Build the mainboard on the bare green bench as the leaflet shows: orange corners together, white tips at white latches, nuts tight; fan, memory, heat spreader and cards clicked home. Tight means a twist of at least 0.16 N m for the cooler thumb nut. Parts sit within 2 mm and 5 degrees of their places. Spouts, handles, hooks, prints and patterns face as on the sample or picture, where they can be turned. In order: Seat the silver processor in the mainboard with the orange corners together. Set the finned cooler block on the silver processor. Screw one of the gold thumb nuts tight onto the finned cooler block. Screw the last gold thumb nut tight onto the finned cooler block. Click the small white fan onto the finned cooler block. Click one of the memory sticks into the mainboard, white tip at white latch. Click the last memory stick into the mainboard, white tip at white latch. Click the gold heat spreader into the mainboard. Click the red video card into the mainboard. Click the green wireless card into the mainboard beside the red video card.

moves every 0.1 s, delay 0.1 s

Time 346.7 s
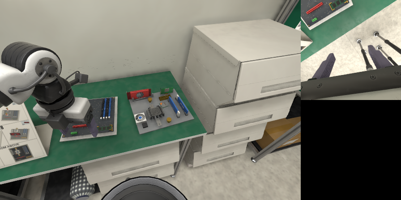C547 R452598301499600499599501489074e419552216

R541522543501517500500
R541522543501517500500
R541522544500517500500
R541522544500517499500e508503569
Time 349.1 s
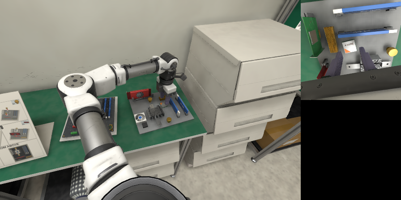C547 R520642375500600500544500410041e451573318

R499520500
R500516499
R500510500
hold
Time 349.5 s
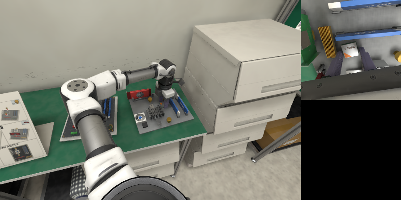C547 R519650375500600500544500410041e451578318

R500501500
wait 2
R500500500499499500500
R500499500499499500488
hold
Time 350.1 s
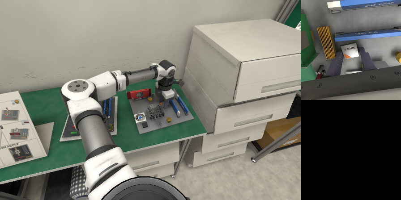C547 R519650375500600500544500410041e451579318

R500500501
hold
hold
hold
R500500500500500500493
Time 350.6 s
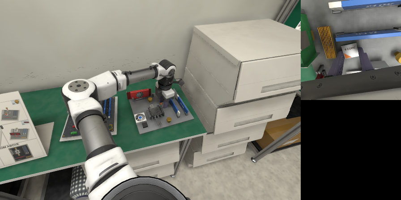C547 R519650375500600499545499411035e451579318

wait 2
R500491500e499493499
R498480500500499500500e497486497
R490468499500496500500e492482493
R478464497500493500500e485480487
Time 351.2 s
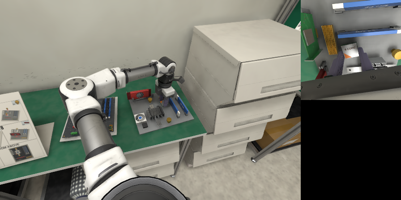C547 R517643375500600499547500412035e450574317

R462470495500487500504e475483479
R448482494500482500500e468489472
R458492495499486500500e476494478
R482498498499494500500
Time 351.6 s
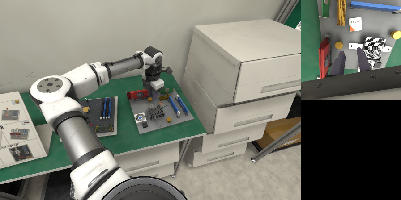C547 R500634373500600500564500423029e439569307

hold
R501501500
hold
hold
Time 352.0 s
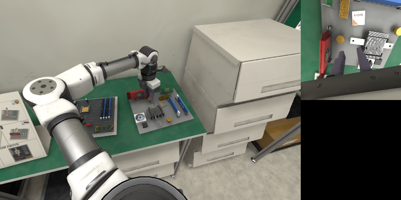C547 R500634372500600499564499424029e438568307

R504498501500493500500
R508497502500484500514
R513500503500472500500
R518503503500463500500e512496510
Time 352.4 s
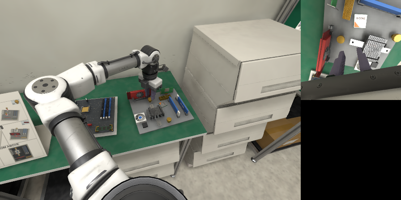C547 R502633373500600499580500440038e440568308

R521505503500458500500e514495511
R520505503499456500500e515494511
R520506504499455500500
R520505504500456500500
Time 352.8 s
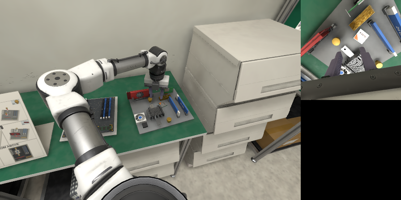C547 R510635374500600499600500490043e445566312

R519505503500460500500e514499510
R516505503500465500500e513496508
R512505502500475500500
R507505501500486500500
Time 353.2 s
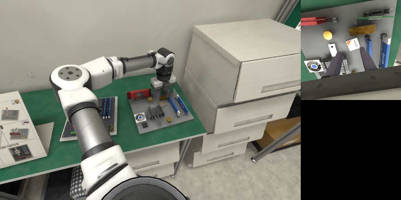C547 R517637376500600499590500544043e451565316

R503504501500494500500
hold
hold
hold
R500507499
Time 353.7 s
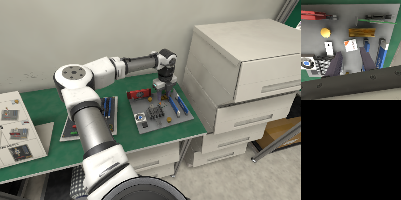C547 R519638376500600499586500551043e452566317

R500515499501501501500
R500521500
R500522500500500500500
R499519500
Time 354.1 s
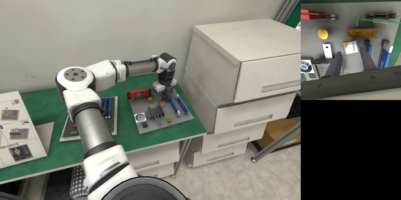C547 R519644376499600500586501551043e452568318

R500514500e502504502
R500508500
R500505500
hold
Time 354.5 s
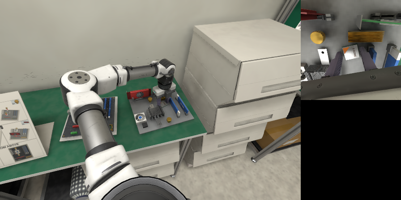C547 R518650376500600500586501551043e453572318

hold
R500500500500500500489
hold
hold
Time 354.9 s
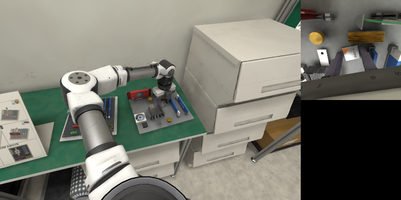C547 R519651376500600500586500551043e453572318

hold
hold
hold
R500491500500500500494
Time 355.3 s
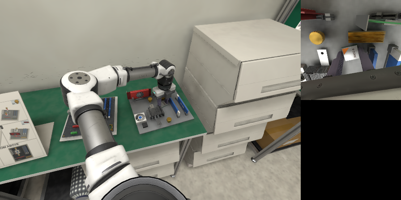C547 R519651376500600500586500551037e453572318

R499480500
R490468499500497500500
R478463498500493500500e485479486
R461470496500487500500e476479478
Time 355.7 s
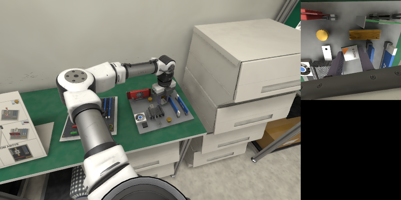C547 R517643376500600500585500552037e451568317

R448482493499483500500e470484472
R440493492499480500500
R439498493500480500500
R439501493500480500500e471498468
